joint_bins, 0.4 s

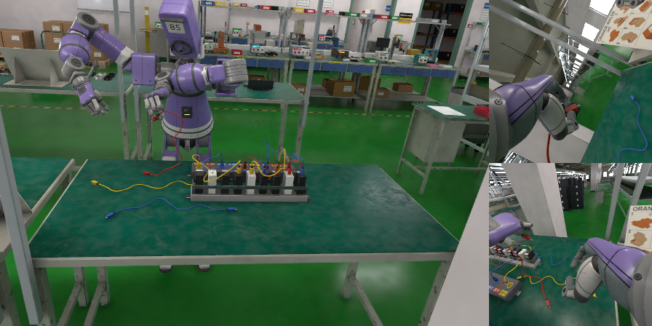R joints 39 130 -31 122 2 29 153, 406 -290 267, -5 63 -77, 100 3 -3, 9, tips 17 30 107, 18 64 108, 6 44 74, -10 40 66. L joints 134 6 -100 118 30 -99 80, 506 -94 282, 66 23 -72, -73 45 -52, 2, tips 19 -34 106, 18 -57 108, 7 -45 63, -10 -44 55. Torso joints 415. Base. Camera 1798 52 692, -91 13 -40, 11 99 7

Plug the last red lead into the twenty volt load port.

127 128 129 128 128 128 128 24 128 128 128 128 128 128 128 128 128 128 128 128 128 128 128 128 128 128 128 0 128 128 128 128 128 128 128 128 128 128 128 128 128 44 156 129
